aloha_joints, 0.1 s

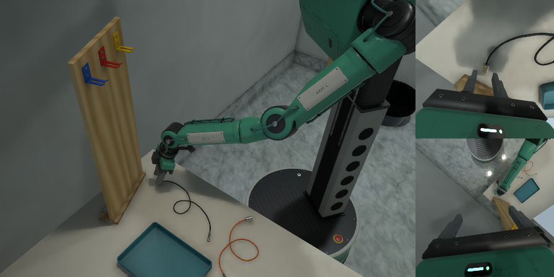R joints 126 26 -102 85 -59 97 -122, 588 -105 723, 0 0 -100, 0 100 0, 110. L joints 43 -2 -55 37 22 -54 37, 713 35 38, 34 0 -94, 5 100 2, 35. Torso joints 856. Camera 827 993 1163, -22 -68 -70, -96 29 2
[0.745, -0.041, -0.968, 0.639, 0.379, -0.940, 0.650, 0.32, 2.194, 0.446, -1.780, 1.484, -1.024, 1.693, -2.128, 1.00, 0.856]

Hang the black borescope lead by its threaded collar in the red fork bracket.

[0.767, -0.093, -0.962, 0.500, 0.387, -0.858, 0.620, 0.32, 2.194, 0.447, -1.780, 1.485, -1.024, 1.692, -2.128, 1.00, 0.856]
